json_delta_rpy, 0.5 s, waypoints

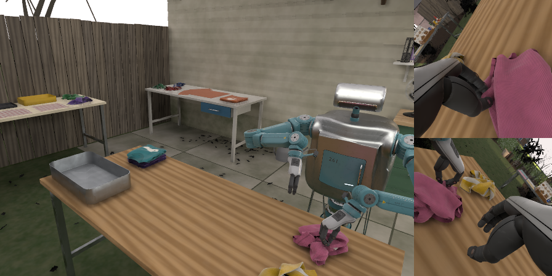R 477 -108 963, 5 2 -100, 95 30 5, 41, tips 15 19 124, 21 75 125, 4 75 125. L 579 93 859, 0 0 -100, -83 56 0, 1, tips 16 -41 122, 21 -56 124, 4 -57 124. Base. Camera 1528 270 1576, -72 -61 -34, -65 76 2

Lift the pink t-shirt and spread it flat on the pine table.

{"right": {"thumb": {"thumb_x": 0.1, "thumb_y": -0.3, "thumb_z": 0.0}, "index": {"index_x": -0.1, "index_y": -0.5, "index_z": 0.0}, "middle": {"middle_x": 0.1, "middle_y": -0.6, "middle_z": -0.1}}, "left": {"position": {"x": 1.4, "y": 2.6, "z": 12.9}, "rotation": {"roll": 0.0, "pitch": 0.0, "yaw": 0.5}, "grip": 0.00, "thumb": {"thumb_x": 0.0, "thumb_y": -7.0, "thumb_z": -2.0}, "index": {"index_x": 0.0, "index_y": 6.9, "index_z": -1.7}, "middle": {"middle_x": 0.0, "middle_y": 2.5, "middle_z": 0.0}}, "base": {"forward": 0.0, "left": -0.1, "turn_left": 0.0}}
